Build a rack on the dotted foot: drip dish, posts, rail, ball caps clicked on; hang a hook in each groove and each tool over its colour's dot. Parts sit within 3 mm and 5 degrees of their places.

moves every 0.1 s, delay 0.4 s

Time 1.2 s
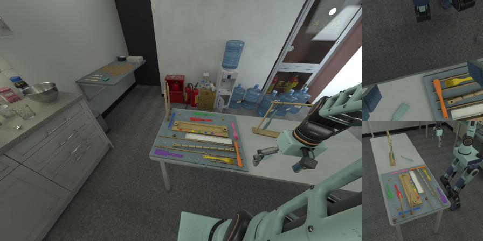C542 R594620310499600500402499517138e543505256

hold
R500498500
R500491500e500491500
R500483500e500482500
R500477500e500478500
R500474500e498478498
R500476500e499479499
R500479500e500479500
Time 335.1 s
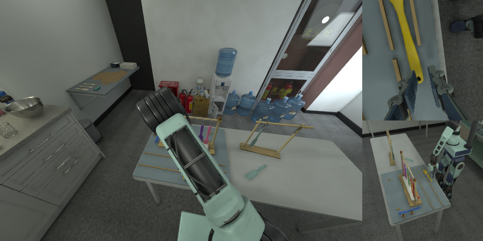C542 R509700333500600500492500400029e489549311

hold
hold
hold
hold
R501500500
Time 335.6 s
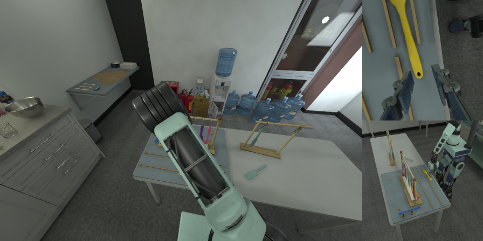C542 R509695333500600500492500400035e489544307

R503500500 B501503500
R506500499 B501506500
R508500499 B500509500
R510500498 B499510500
R512500497 B500512500
R513500497 B500514500
R513500498 B500515500
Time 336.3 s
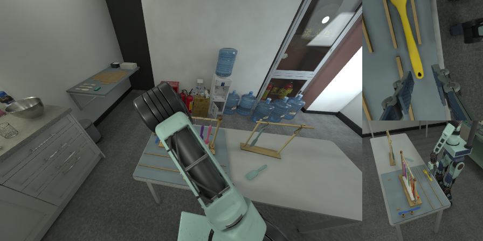C542 R511695333500600500492500400035e490544308

R513500498 B500514500
R513500498 B500513500
R513500498 B500512500
R510500498e503501503 B500511501
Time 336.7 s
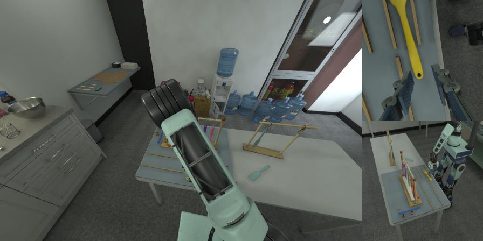C542 R516695332500600500492500400035e493544310

R508500498e501501502 B500509501
R505500499 B500506500
R503500500
hold
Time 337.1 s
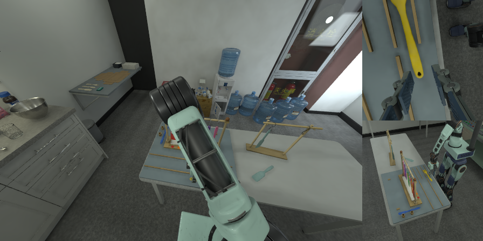C542 R521695331500600500492500400035e497543313

R501500500
hold
hold
R500499500501500499494
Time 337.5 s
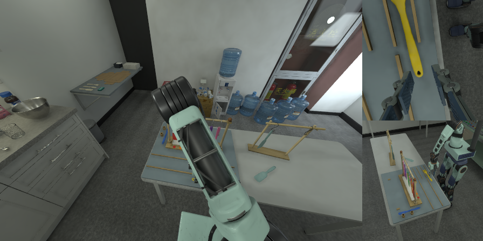C542 R524695330500600500492500400035e498544313

R500494500504499495500
R501489500507499491500
R501489499506498487500
R500492500503497485500
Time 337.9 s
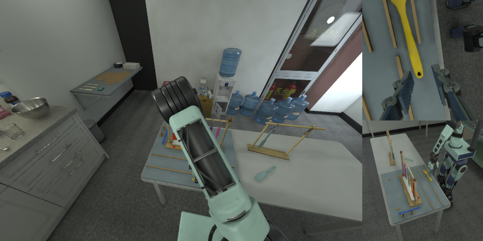C542 R524695330500600500492500400035e498544313

R499494502503497486500
R498498502502498485500e431534450
R495505503497501484500e422560443
R494510506494504482500e434575449
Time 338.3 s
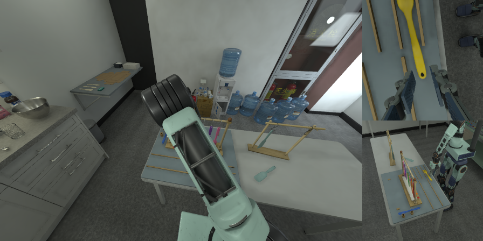C542 R525692330512599507494508400029e494540307

R495511506494506484500
R496510504494507489500
R498507502495506494500
hold
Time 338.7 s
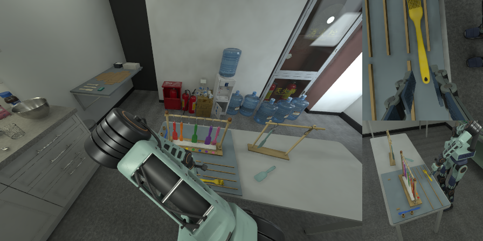C542 R523691331533594508499508400029e467554288

hold
hold
hold
hold
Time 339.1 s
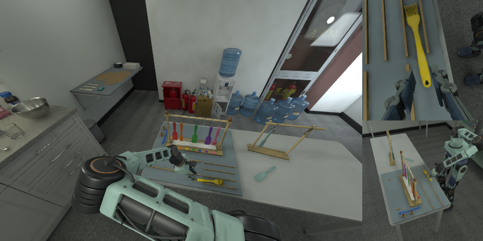C542 R521695333550587495491500400029e455577279

hold
hold
hold
R504508499500501500500
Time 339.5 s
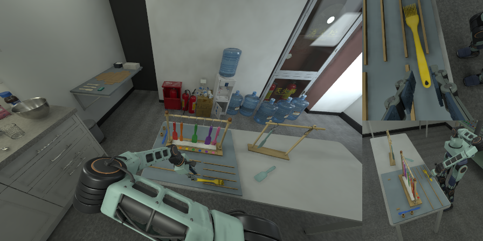C542 R521695333550587495490500400029e455577279

R509517499
R510519500
R508516499500500501500
R506511499501500501500
R505508499
R504507500
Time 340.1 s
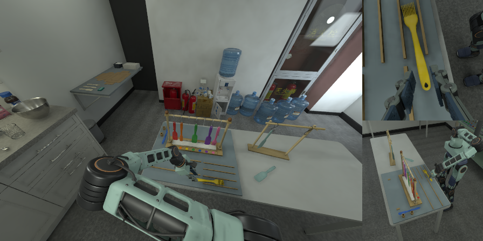C542 R523699333550587494489500401029e455580281

R504506500
R503504500
hold
hold
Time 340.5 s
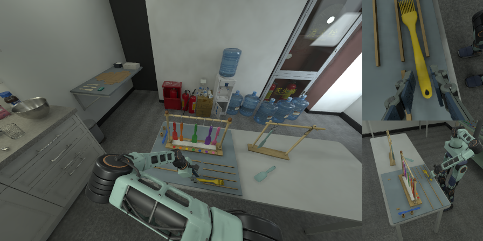C542 R526704333549587495489500401029e456583285

R499500500500500500482
hold
R500500500
hold
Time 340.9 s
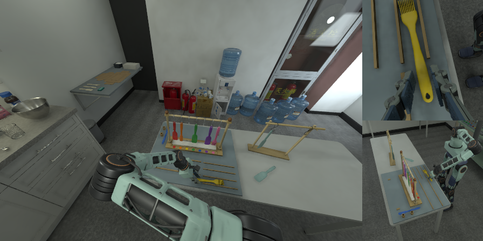C542 R527706333549587495489500401029e457584286

hold
hold
hold
hold
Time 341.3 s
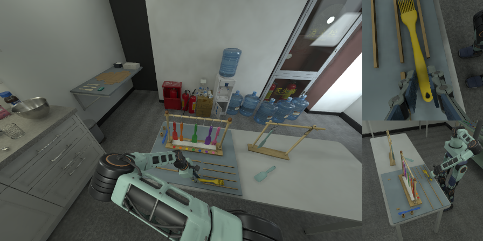C542 R527706333549587495489500401020e456584286

R500489500
R500476501500502500500
R501467506503506501500
R503462513506511502500
R504456521509518502500
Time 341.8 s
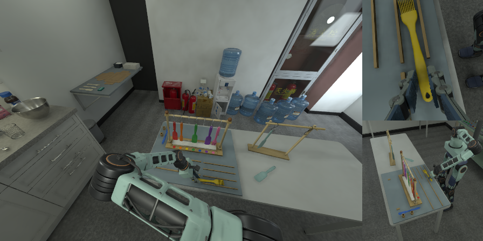C542 R527706333549587495489500401019e457584286

R504452527512524502500
R504449529514526503500e509478504
R505448530514527503500
R506449530514526503500
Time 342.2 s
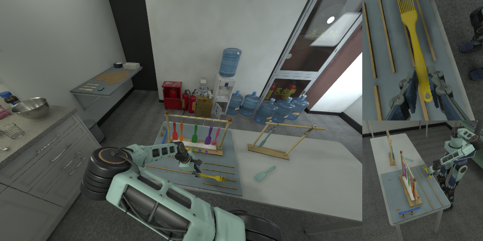C542 R528690337546589495477506403019e458574284

R505448530514526503500
R504449530514526503500
R503452530514527504500
R497460531513526506500
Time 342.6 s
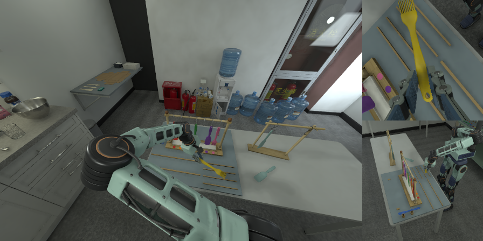C542 R530668349539592496440522423019e461565286

R489470532512525508500
R480484532512525511500
R473496531512523514500
R468505530512521516500
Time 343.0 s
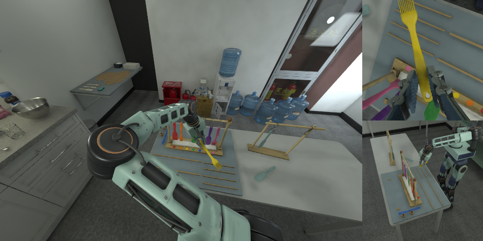C542 R531646362532595501414530458019e465559288

R467510527511519516500
R473509521508515513500
R481506515506510509500
R490504507
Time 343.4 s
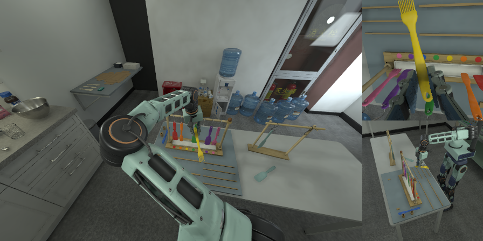C542 R521641376516598508401516497019e469558294

R497502502501501501500
hold
R500500500
hold
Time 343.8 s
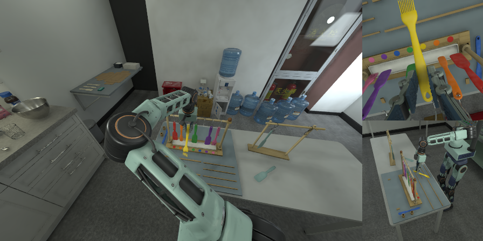C542 R511644384502599517402499518019e470558296

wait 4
R500500499
hold
hold
hold
R502502507
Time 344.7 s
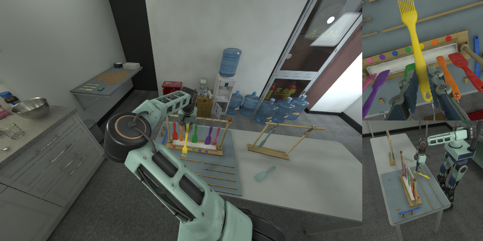C542 R511644385502598517402499518019e470558296

R503504513
R503505515
R502505514
R502505510
R501505507
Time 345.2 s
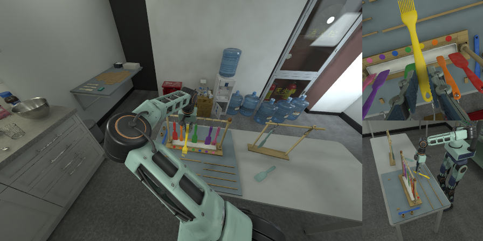C542 R511644386502598517402499518019e471558297

R500505505501499500500
R501506504503499500500
R501508504508500499500
R500509503513500498500
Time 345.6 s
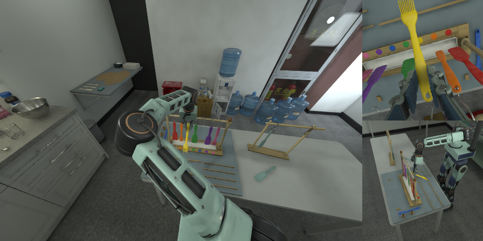C542 R512647391502599517402499518019e473561302

R499508502517500497500
R500507503520500496500
R501507504521501496500
R501507504520501496500e483511476
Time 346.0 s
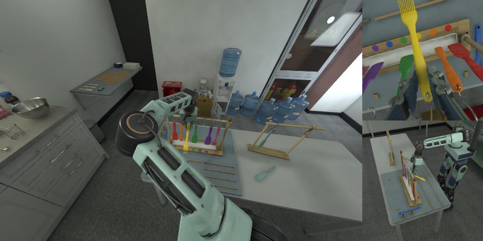C542 R512649393502597523402498517019e472562302

R501506504520500496500e480525478
R502506504520500496500e476543477
R502506505520501496500e474561473
R501505506520500497500e479572473
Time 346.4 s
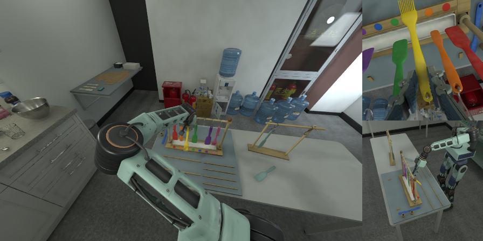C542 R513653395507587550402498517019e465562291

R500503505518500498500
R500501504513500498511
R500500502507500499500
hold
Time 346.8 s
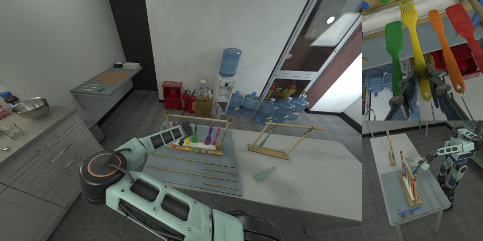C542 R514656397513568573402499518019e455579280

hold
hold
hold
hold
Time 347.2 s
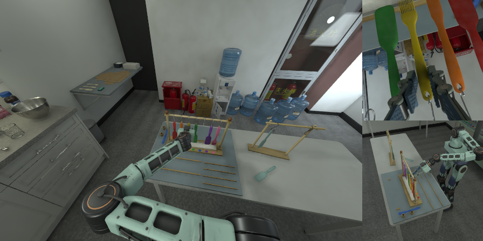C542 R514656398515551585402499518026e451600272

hold
hold
hold
hold
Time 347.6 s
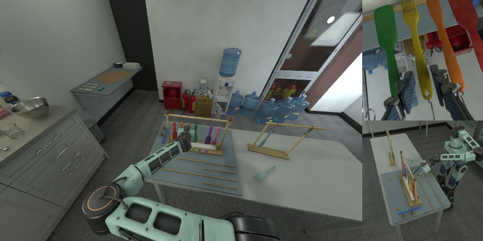C542 R514656398515551585402499518030e451601272

hold
hold
hold
hold
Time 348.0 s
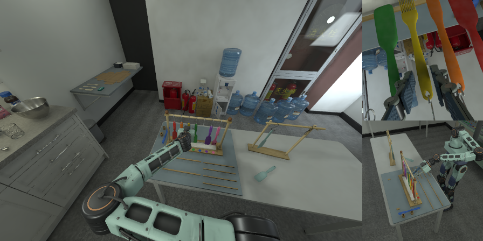C542 R514656398515551585402499518030e451601272

hold
hold
hold
Re500484504
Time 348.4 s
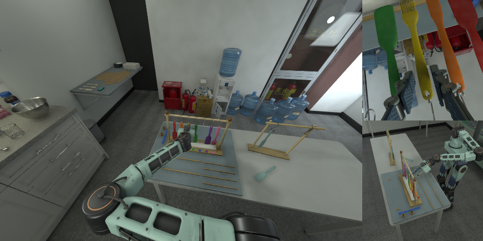C542 R514656398515551585402498518030e451601272

Re503465512
Re505456515
R500500500e508455516
Re511458517
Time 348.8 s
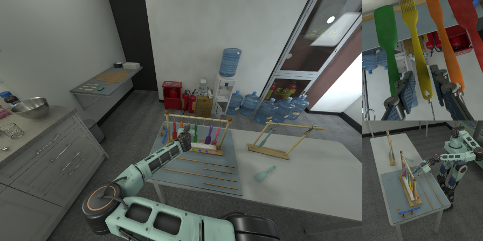C542 R514656398515551585402498518030e451601272

Re514460518
R500499501e516462518
Re518465518
Re520466518
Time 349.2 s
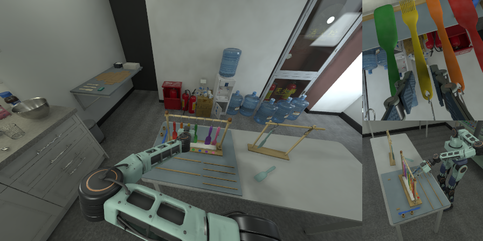C542 R514657398515551585402499518030e453584278

Re522466518
Re524469519
Re527471520
R500500500500499500500e529472520
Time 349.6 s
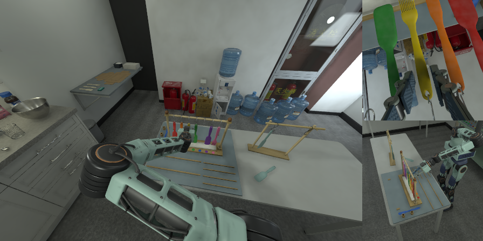C542 R514656398515551585402499518030e460568285

Re532474521
R500500500500500500500e534476521
Re536478521
Re538480521
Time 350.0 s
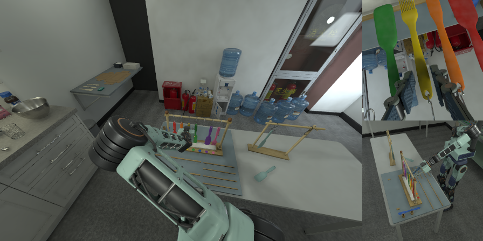C542 R514657398515551584402499518030e470555293

Re540483521
Re536487518
R500499501
hold
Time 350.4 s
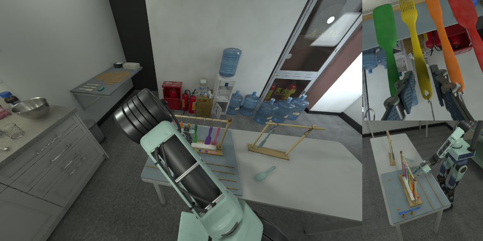C542 R514657398515551585402499518030e484544302

hold
hold
R501500498
R499495489
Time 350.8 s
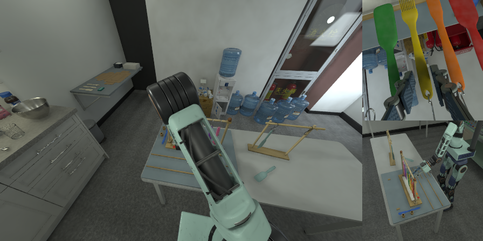C542 R514656398515551585402499518030e497539308

R497489479500499499500
R494490477498496495500
R490496481496491489496
R488503489495486484500
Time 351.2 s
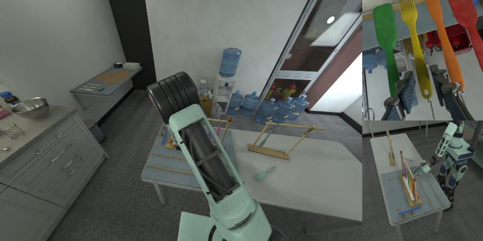C542 R514656398515551585402499518030e497539308

R487509495493483480500
R486512499493481478500
R485512499493481478500
R486511498493481479500
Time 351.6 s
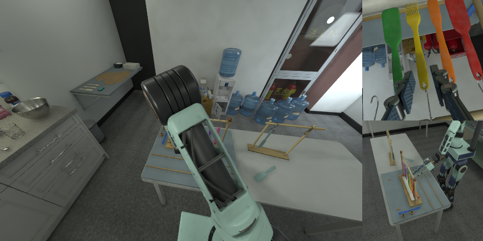C542 R511653389513553584401507510029e496534302

R486511499493481479500
R487511499493481479500
R486511498493481478500
R486511498493482478500
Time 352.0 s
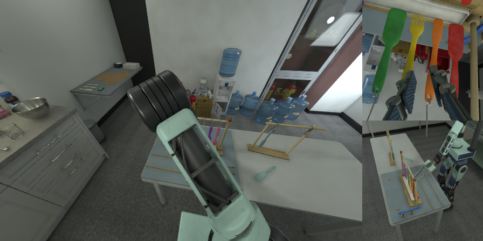C542 R505657388507558581409538481026e491536299

R486512499493482479500
R486512499493481479500
R487511499494481479500
R486511498494481478500
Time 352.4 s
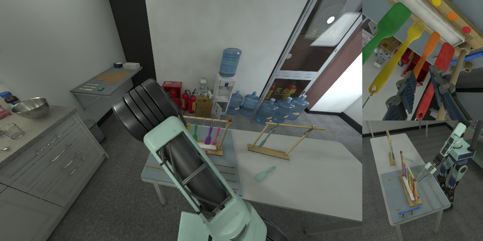C542 R499662387504565576436560452026e484539296

R485511499493481478500
R484512499493481479500
R483514498493481480500
R478518498493480480500
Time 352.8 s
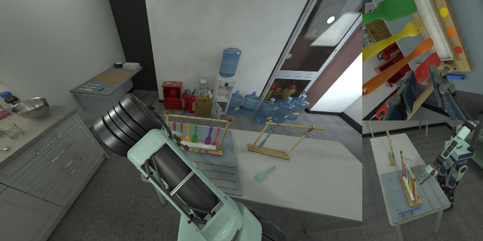C542 R493667387505571570474569432026e476544292

R474521498493479481500
R469525497493477482500
R466528497493477483500
R464529497493477484500
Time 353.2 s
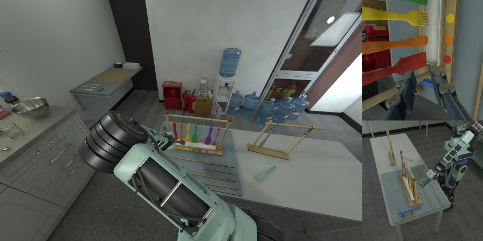C542 R486673386509576565518563424026e469551288

R465529500492477484500
R472524509492477485500
R480519521492476485500
R492511535493476486500
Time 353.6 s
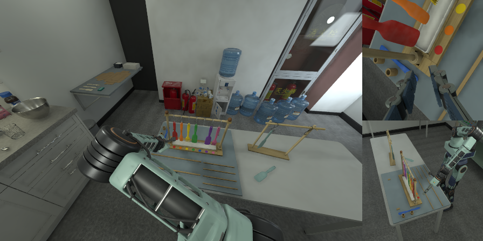C542 R473684385510580559558544431026e464561288

R502505544493478488500
R506500540495483492500
R506499529497488495500
R502499513498494497500
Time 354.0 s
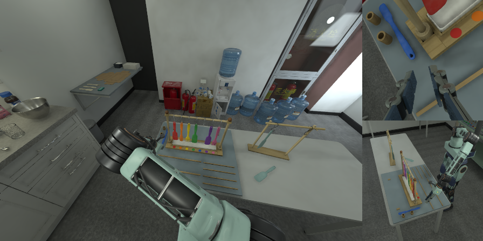C542 R460694389511584553587518454026e466569298

hold
R500500500
hold
hold
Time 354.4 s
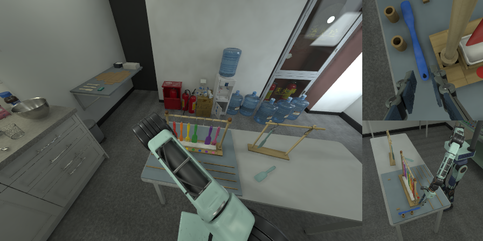C542 R461696405510587549598501478026e480572315

hold
hold
R500508505
R501517509500499500500
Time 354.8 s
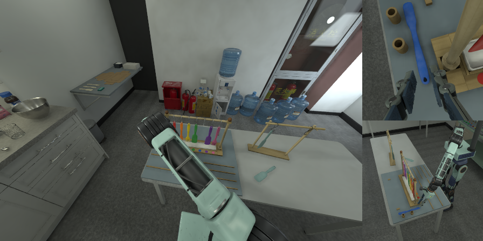C542 R462696406510587548598500480026e481573317

R502519510
R501515509
R501511506
R501509504
R500506504
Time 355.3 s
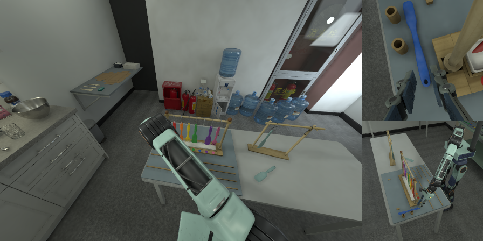C542 R462699408510587548598500480026e482576319

R501507504
hold
hold
R500501500500500501485
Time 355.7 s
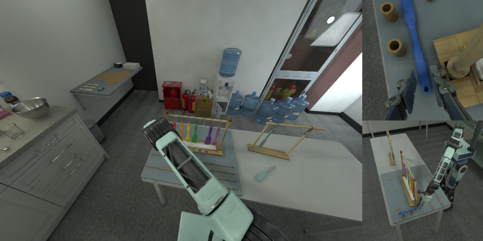C542 R462704411509587548598500480026e483583321

hold
hold
hold
hold
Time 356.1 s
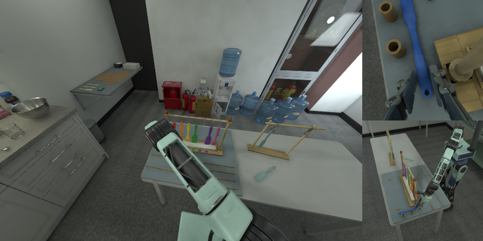C542 R462706412509587548598500480026e483585322

hold
hold
hold
R500489499
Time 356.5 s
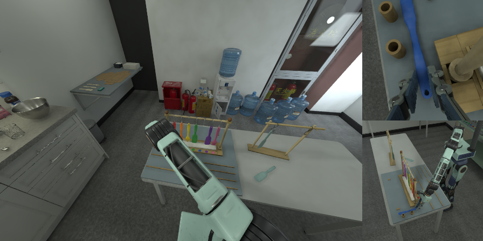C542 R462706412509587548598501480019e484584322

R500477498
R498468492e495470488
R497465483e491465483
R494459476e493457478
R494453474500501500500
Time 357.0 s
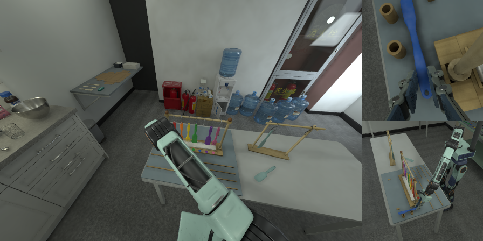C542 R463703412508587549598501480019e484583321

R495447485500503500500
R495444500499504501500
R494443510499504502500
R495442514500504502500
